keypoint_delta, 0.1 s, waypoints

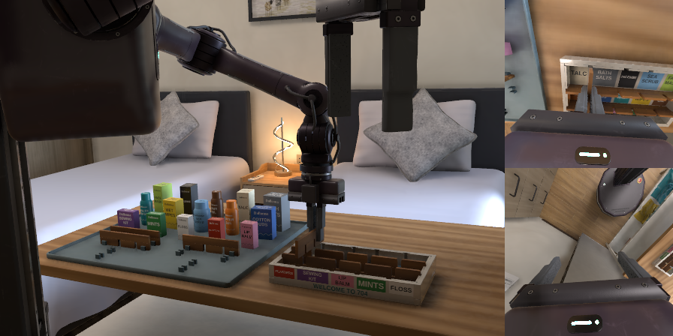R 91 44 472, 0 100 0, -20 0 98, 110. L 121 374 1165, -3 100 -6, 89 0 -45, 5. Base. Camera 448, -1 19 98, 100 4 0

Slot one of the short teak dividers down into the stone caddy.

R500500500 L500505500495501502504501498 B500499500
